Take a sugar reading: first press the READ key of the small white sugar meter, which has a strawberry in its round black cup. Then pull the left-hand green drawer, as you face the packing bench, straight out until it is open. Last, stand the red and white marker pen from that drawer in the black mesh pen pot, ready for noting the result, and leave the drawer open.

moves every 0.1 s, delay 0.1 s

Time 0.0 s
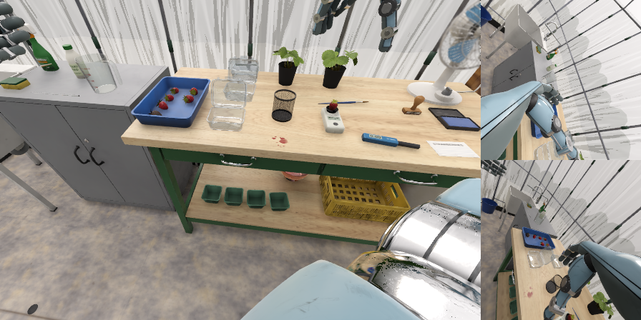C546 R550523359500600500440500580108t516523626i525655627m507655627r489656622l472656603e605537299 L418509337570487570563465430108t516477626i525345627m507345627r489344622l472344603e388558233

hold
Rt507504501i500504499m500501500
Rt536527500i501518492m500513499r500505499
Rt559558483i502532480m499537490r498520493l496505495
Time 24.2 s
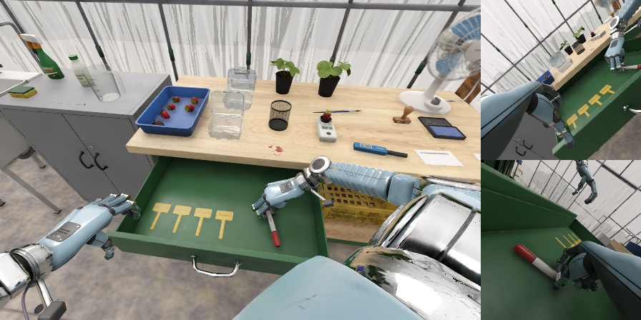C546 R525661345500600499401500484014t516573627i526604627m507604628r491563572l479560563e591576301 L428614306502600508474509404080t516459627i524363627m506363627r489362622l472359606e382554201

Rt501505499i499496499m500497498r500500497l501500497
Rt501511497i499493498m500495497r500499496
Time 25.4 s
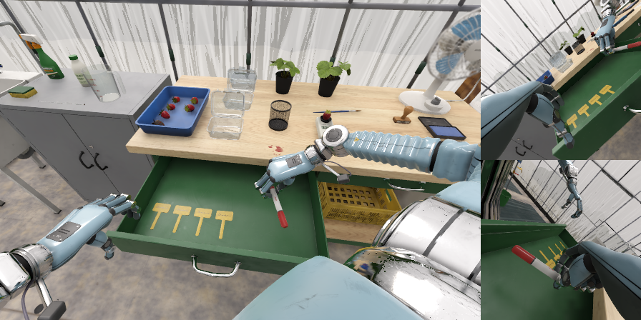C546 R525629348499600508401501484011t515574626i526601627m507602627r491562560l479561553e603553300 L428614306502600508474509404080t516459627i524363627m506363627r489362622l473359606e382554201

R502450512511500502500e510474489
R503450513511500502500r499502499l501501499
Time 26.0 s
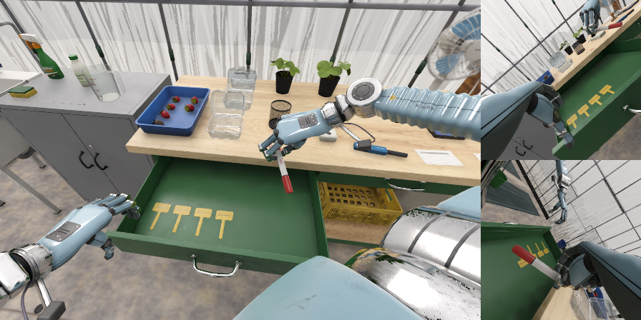C546 R527598357496595531401501485011t515574626i526601627m507601627r490563559l478563551e608538294 L428614305502600508474509404080t516459627i524363627m506363627r489362622l473359606e382554201

R506460531515501502500
R507465536515501502500
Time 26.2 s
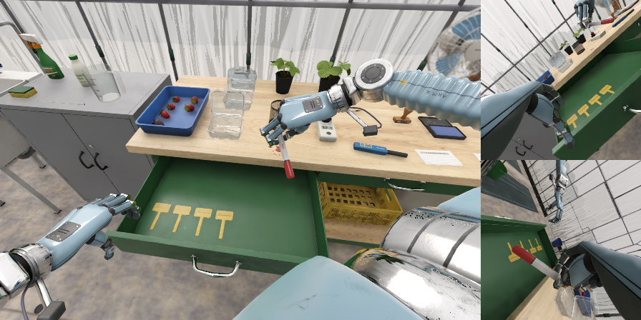C546 R528586364494591542401501485011t515574626i526601627m507601627r490564558l478563551e608537294 L428614306502600508474509404080t516459627i524363627m506363627r489362622l472359606e382554201

R507470539516500503500
R507476543516500503500
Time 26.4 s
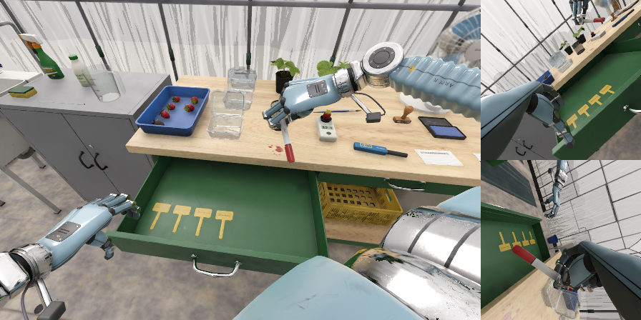C546 R529578372493585552401501486011t515574626i526601627m507601627r490565558l478563551e608537295 L428614306502600508474509404080t516459627i524363627m506363627r489362622l473359606e382554201

R507482545516501502500
R507487547516501502500
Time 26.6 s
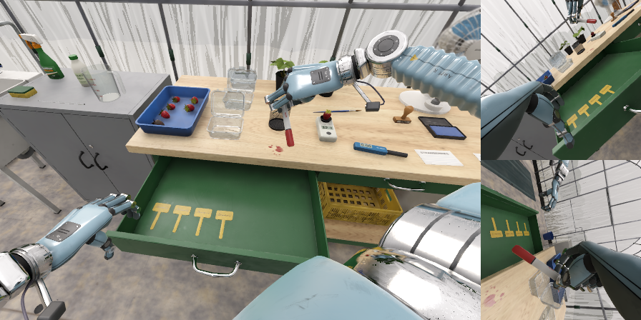C546 R531572382491578562401500486011t515574626i526601627m507601627r490565558l478563551e606538298 L428614305502600508474509404080t516459627i524363627m506363627r489362622l472359606e382554201

R507491548515501502500
R508493549515501502500
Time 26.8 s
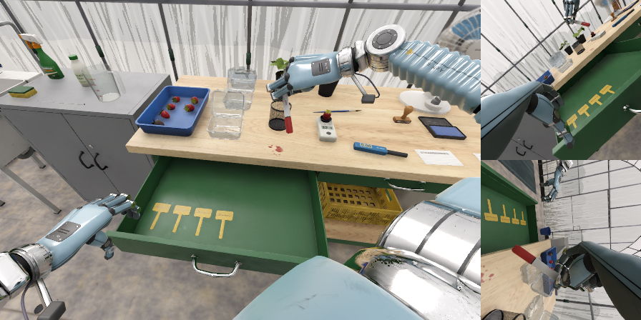C546 R532569390491572568401501486011t515574626i526601627m507601627r490565558l478563551e603539302 L428614305502600508474509404080t516459627i524363627m506363627r489362622l473359606e382554201

R508495550515501502500
R508496550515501502500
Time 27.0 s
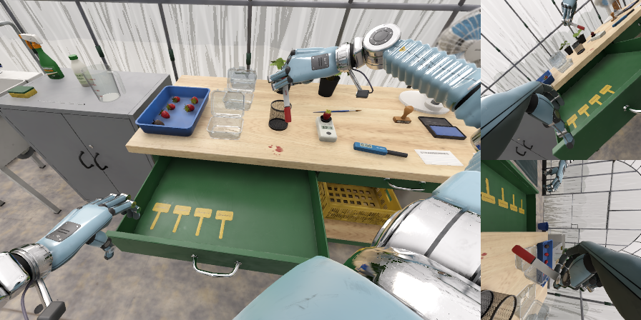C546 R534566404489562578401500486011t515574626i526601627m507601627r490565558l478563551e600542307 L428614305502600509474509404080t516459627i524363627m506363627r489362622l473359606e382554201

R508497550515501502500
R507501548513501502500t503513495
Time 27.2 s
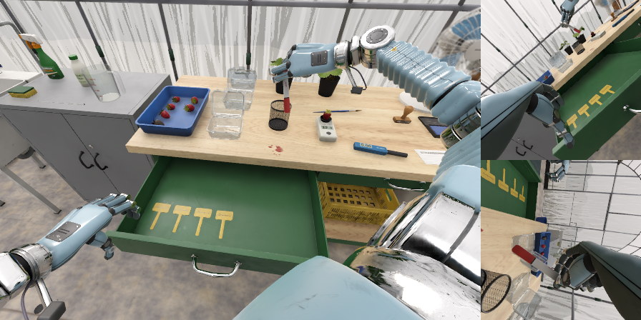C546 R535565413489555583401500487011t515574626i526601627m507601627r490565558l478563551e594546314 L428614305502600509474509404080t516459627i524363627m506363627r489362622l473359606e382554201

R506504544510501501500
R504506534507501500500
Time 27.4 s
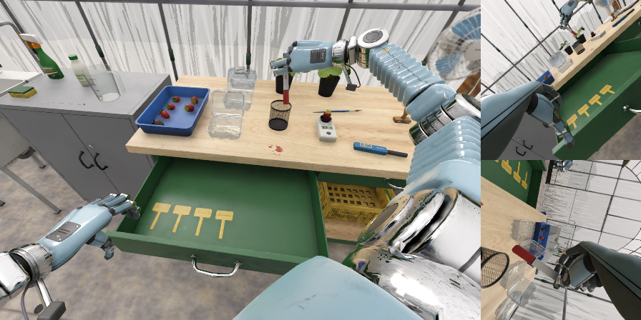C546 R537564424488546588401500487011t515574626i526601627m507601627r490565558l478563551e586550321 L428614305502600509474509404080t516459627i524363627m506363627r489362622l473359606e382554201

R502506523504501500500
R501504511
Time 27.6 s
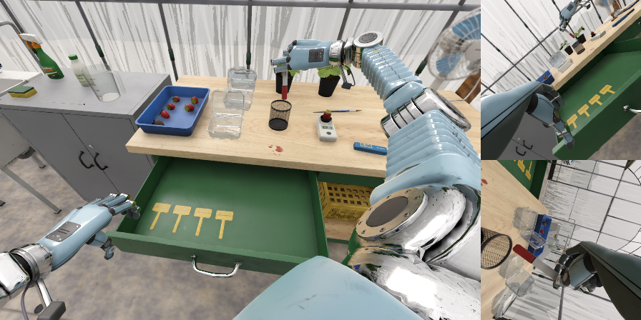C546 R539565434488539591401500487011t516574626i526601627m507601627r490565558l478563551e578550327 L428614305502600508474509404080t516459627i524363627m506363627r489362622l472359606e382554201

hold
hold
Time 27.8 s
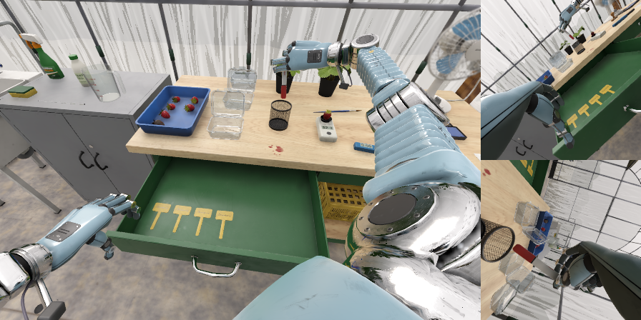C546 R539566437488538592401500487011t516574626i526601627m507601627r490565558l478563551e573550330 L428614305502600508474509404080t516459627i524363627m506363627r489362622l472359606e382554201

hold
hold
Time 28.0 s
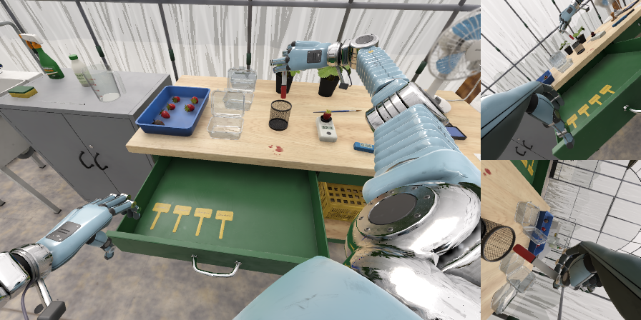C546 R539566437488538592401500487011t516574626i526601627m507601627r490565558l478563551e573550330 L428614305502600508474509404080t516459627i524363627m506363627r489362622l472359606e382554201

hold
R500509499
R501520498
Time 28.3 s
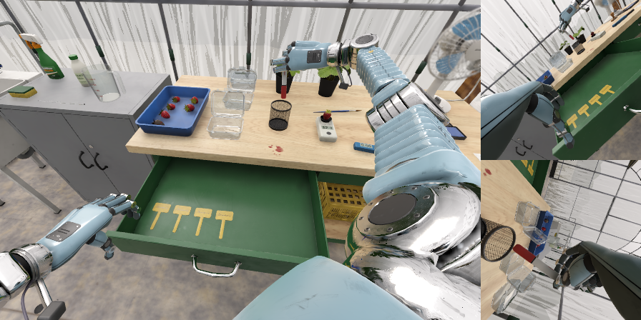C546 R539566437489538592401500488011t516574626i526601627m507601627r490565558l478563551e574550330 L428614305502600508474509404080t516459627i524363627m506363627r489362622l473359606e382554201

R501529497
R500532496
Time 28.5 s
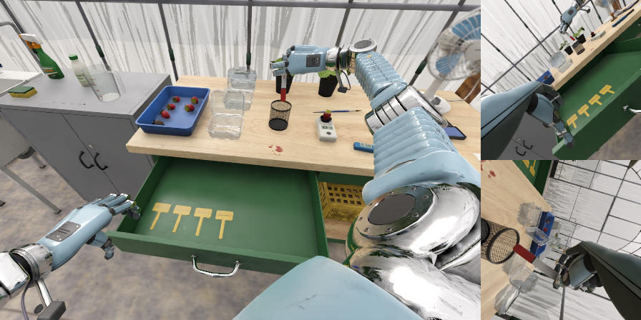C546 R539571437489538592401500488011t516574626i526601627m507601627r490565558l478563551e573552330 L428614306502600508474509404080t516459627i524363627m506363627r489362622l473359606e382554201

R500531497
R500529497
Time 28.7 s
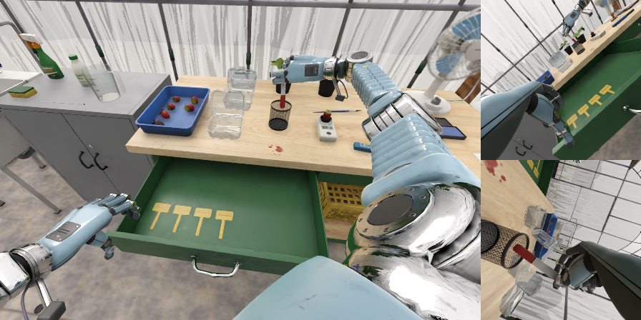C546 R539578436489538592401500488011t516574626i526601627m507601627r490565558l478563551e573555329 L428614305502600508474509404080t516459627i524363627m506363627r489362622l473359606e382554201

R500524497
R500521497
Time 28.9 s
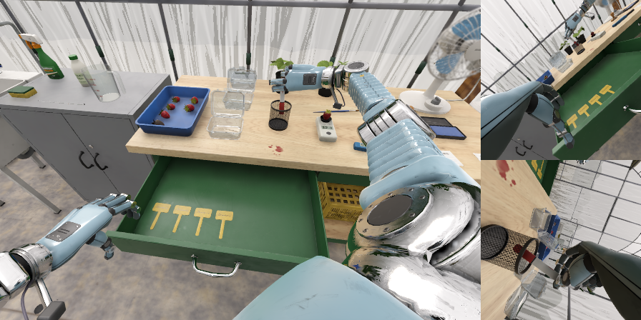C546 R539584436488538592401500488011t516574626i526601627m507601627r490565558l478563551e572558329 L428614305502600508474509404080t516459627i524363627m506363627r489362622l473359606e382554201

R500518498
R500515499
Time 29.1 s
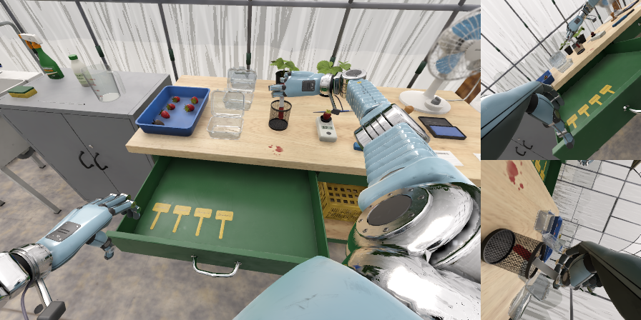C546 R539589435488538592401500488011t516574626i526601627m507601627r490565558l478563551e571560329 L428614305502600508474509404080t516459627i524363627m506363627r489362622l472359606e382554201

R500513499
R500511498
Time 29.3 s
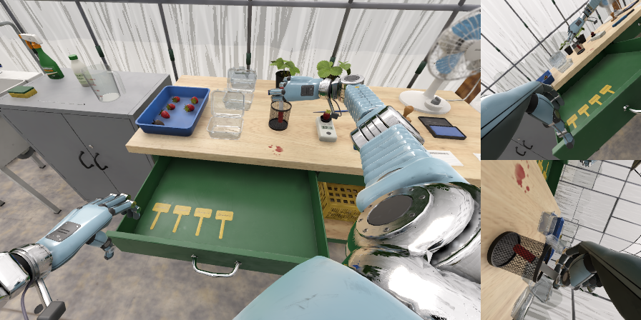C546 R539593435488538592401500488011t516574626i526601627m507601627r490565558l478563551e569561329 L428614305502600508474509404080t516459627i524363627m506363627r489362622l472359606e382554201

R500506498
hold
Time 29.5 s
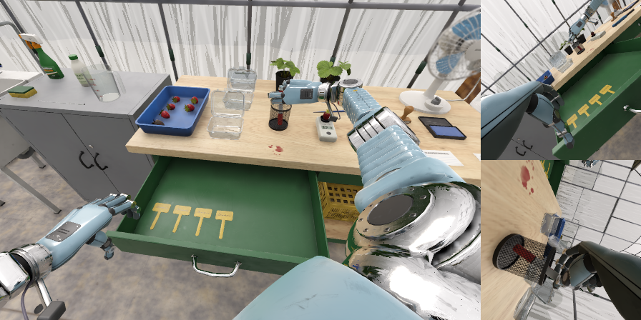C546 R539595435488538592401500488011t516574626i526601627m507601627r490565558l478563551e568562329 L428614305502600508474509404080t516459627i524363627m506363627r489362622l472359606e382554201

R500500500
hold
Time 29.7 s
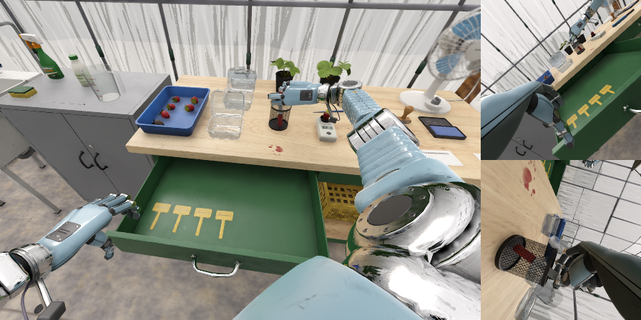C546 R539596435489538592401500488011t516574626i526601627m507601627r490565558l478563551e568562329 L428614305502600508474509404080t516459627i524363627m506363627r489362622l472359606e382554201

hold
Rt502510496i498493498m499494498
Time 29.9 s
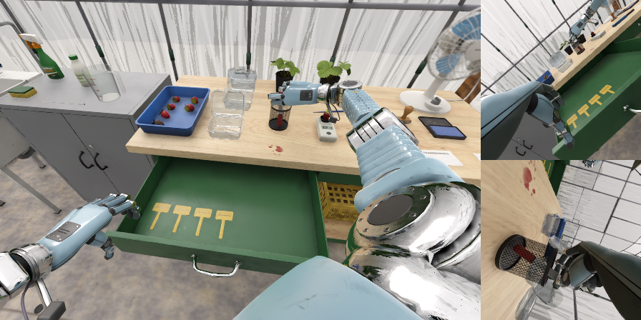C546 R539596435489538592401500488011t516574626i526601627m507601627r490565558l478563551e568562329 L428614305502600508474509404080t516459627i524363627m506363627r489362622l473359606e382554201

Rt501503499i499498500m500498500l500500499
Rt500499500i500501500m500501500l500500501
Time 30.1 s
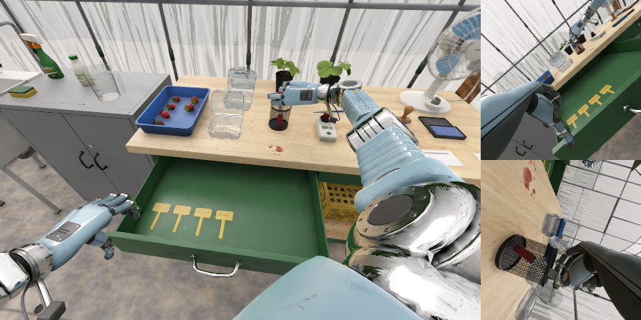C546 R539596435489538592401500488011t516574626i526601627m507601627r490565558l478563551e568562329 L428614305502600508474509404080t516459627i524363627m506363627r489362622l473359606e382554201

Rt500497500i501503500m500503500l500500501
Rt500497502i500505500m500505500l501500500
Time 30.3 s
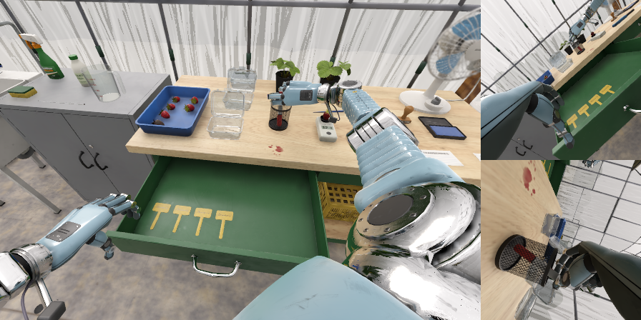C546 R539596435489538592401500488013t517572626i526602628m507602627r490565558l478563551e568562329 L428614305502600508474509404080t516459627i524363627m506363627r489362622l472359606e382554201

Rt499486501i501515500m500515500r501497504l502498504
Rt500491500i499512500m500512500r500499504l501500504
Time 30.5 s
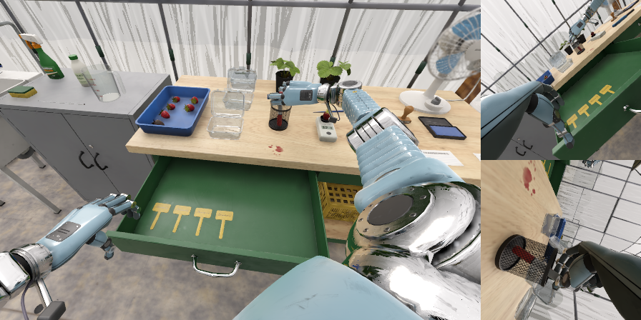C546 R539596435489538592401500488018t516570627i526604627m507604627r490565558l478563552e568562329 L428614305502600508474509404080t516459627i524363627m506363627r489362622l472359606e382554201

Rt500495500i499507500m500507500r500499509l501499507
Rt500498501r500500506
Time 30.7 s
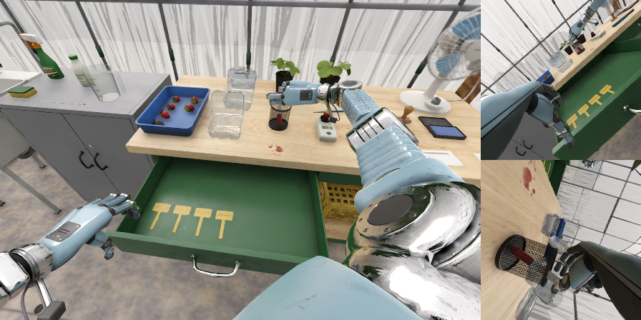C546 R539596435489538592401500488036t516562627i527615628m507614627r490563561l479561555e568562329 L428614305502600508474509404080t516459627i524363627m506363627r489362622l472359606e382554201

Rt500503499r500500503
Rt501503498r500500503l501500502
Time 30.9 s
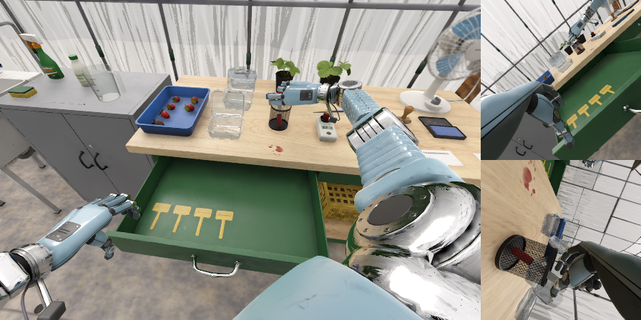C546 R539596435489538592401500488039t516560629i525616628m507615627r490563566l478561559e568562329 L428614305502600508474509404080t516459627i524363627m506363627r489362622l472359606e382554201

Rl501500502
Rt500501499r500500503
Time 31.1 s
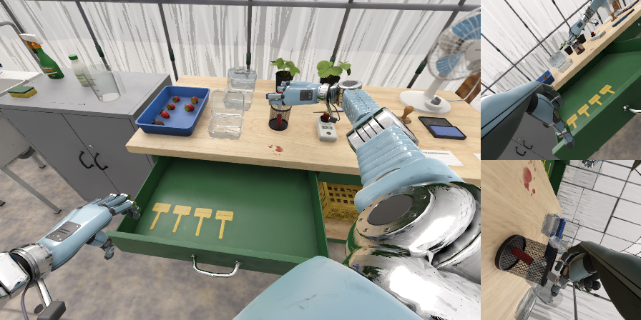C546 R539596435489538592401500488037t516562628i525615628m507615627r490563567l479561559e568562329 L428614305502600508474509404080t516459627i524363627m506363627r489362622l472359606e382554201

Rr500500503l501500502
R500498499
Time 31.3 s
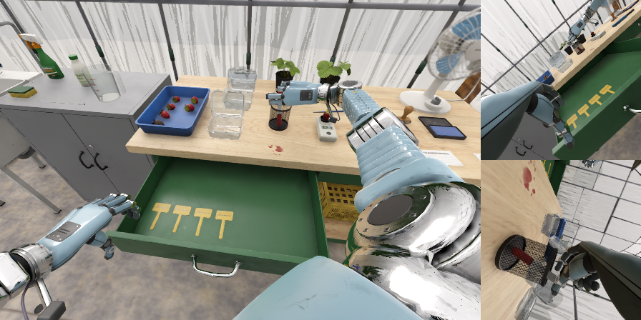C546 R539596435489538592401500488036t516563627i525615628m507615627r491563569l479561561e568562329 L428614305502600508474509404080t516459627i524363627m506363627r489362622l473359606e382554201

R501491497r500500502
R502484495
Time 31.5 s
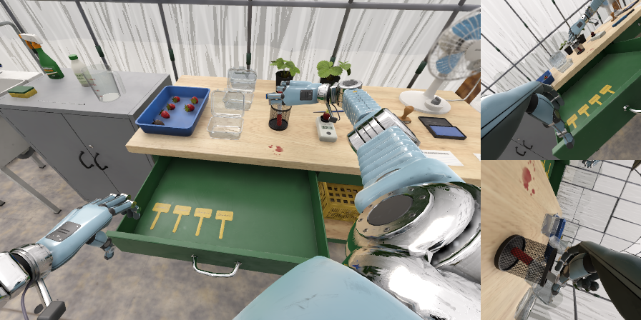C546 R539595434489538592401500488036t516563627i525615628m507615627r491563571l479561562e569562329 L428614305502600508474509404080t516459627i524363627m506363627r489362622l472359606e382554201

R502480494
R504478492
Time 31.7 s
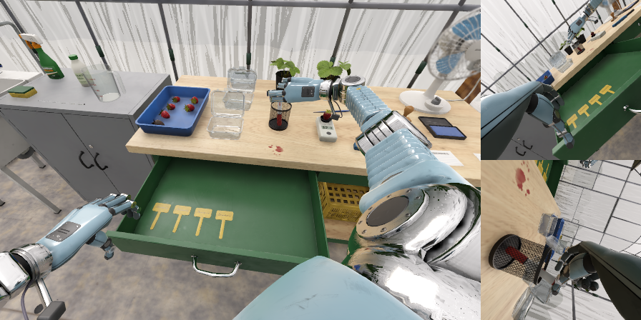C546 R540591433489538592401500488036t516563627i525615628m507615627r491563571l479561562e572562327 L428614305502600508474509404080t516459627i524363627m506363627r489362622l472359606e382554201

R509474489e521496487
R515471487
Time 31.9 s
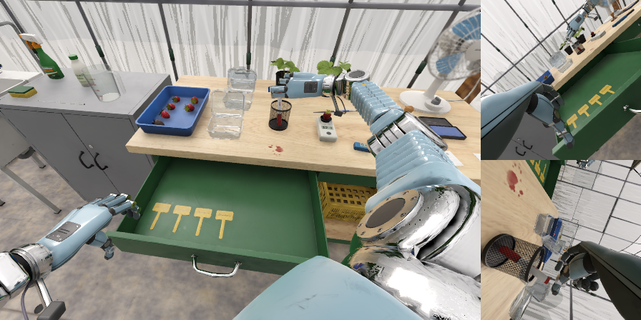C546 R540588432489538592401500488036t516563627i525615628m507615627r491563572l479561562e577561324 L428614305502600508474509404080t516459627i524363627m506363627r489362622l473359606e382554201

R521470485
R524471484
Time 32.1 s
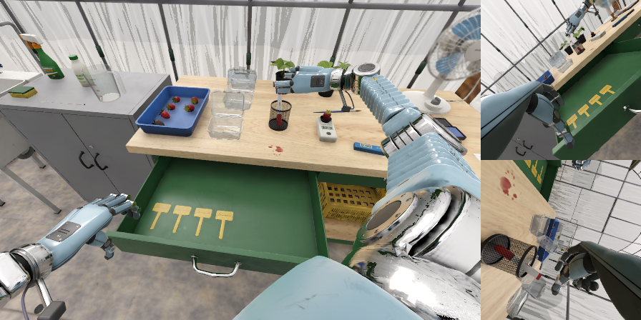C546 R545580429489538592401500488036t516563627i525615628m507615627r491563572l479561562e582560321 L428614306502600508474509404080t516459627i524363627m506363627r489362622l473359606e382554201

R521477487
R514484491
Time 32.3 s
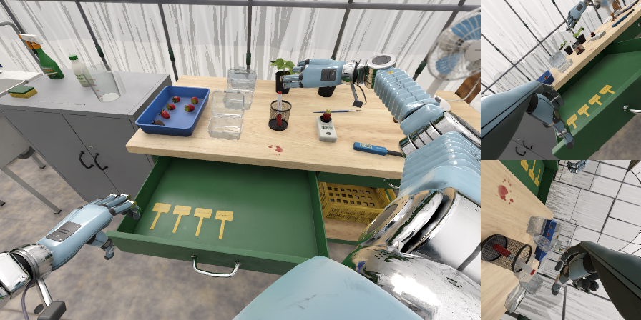C546 R550574425489538592401500488036t516563627i525615628m507615627r491563572l479561562e587557318 L428614306502600508474509404080t516459627i524363627m506363627r489362622l472359606e382554201

R507492496
hold
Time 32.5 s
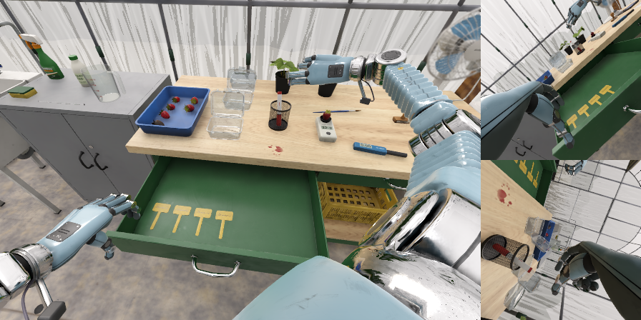C546 R552571424489538592401500488036t516563627i525615628m507615627r491563572l479561562e590555316 L428614306502600508474509404080t516459627i524363627m506363627r489362622l472359606e382554201

hold
hold
hold
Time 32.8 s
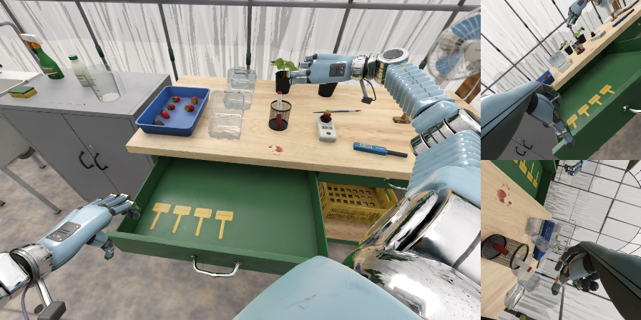C546 R553571423489538592401500488036t516563627i525615628m507615627r491563572l479561562e590554316 L428614305502600508474509404080t516459627i524363627m506363627r489362622l473359606e382554201

hold
hold
R500500499
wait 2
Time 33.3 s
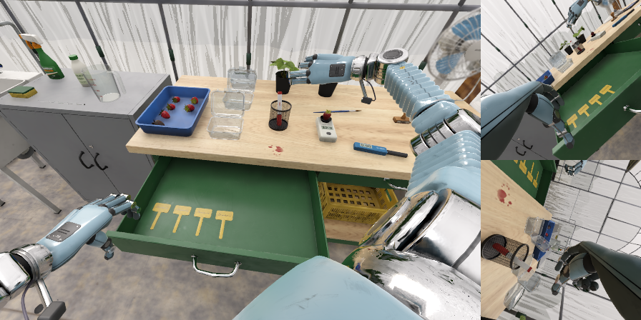C546 R553571423489538592401500488036t516563627i525615628m507615627r491563572l479561562e590554316 L428614305502600508474509404080t516459627i524363627m506363627r489362622l472359606e382554201

hold
hold
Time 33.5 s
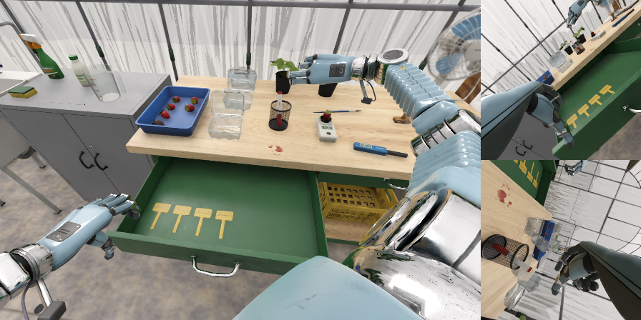C546 R553571423489538592401500488036t516563627i525615628m507615627r491563572l479561562e590554316 L428614306502600508474509404080t516459627i524363627m506363627r489362622l472359606e382554201

hold
hold
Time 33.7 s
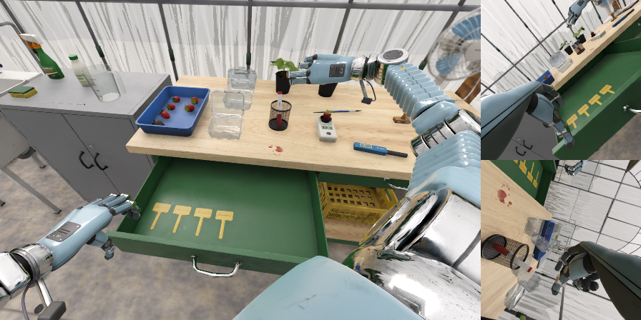C546 R553571423489538592401500488036t516563627i525615628m507615627r491563572l479561562e590554316 L428614306502600508474509404080t516459627i524363627m506363627r489362622l473359606e382554201

hold
hold
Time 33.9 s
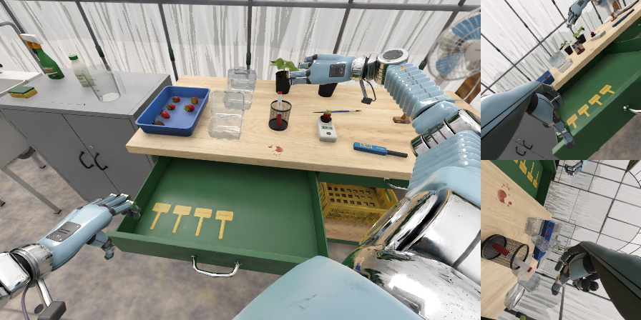C546 R553571423489538592401500488036t516563627i525615628m507615627r491563572l479561562e590554316 L428614306502600508474509404080t516459627i524363627m506363627r489362622l472359606e382554201

hold
hold
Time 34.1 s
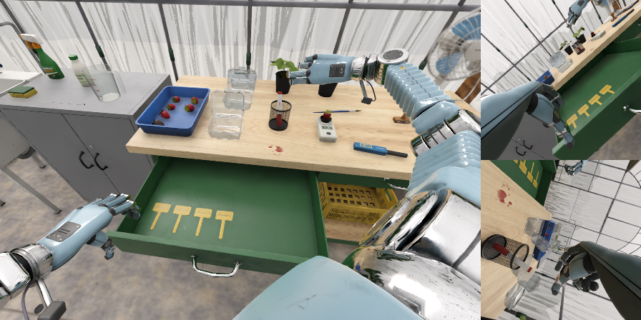C546 R553571423489538592401500488036t516563627i525615628m507615627r491563572l479561562e590554316 L428614306502600508474509404080t516459627i524363627m506363627r489362622l473359606e382554201

done
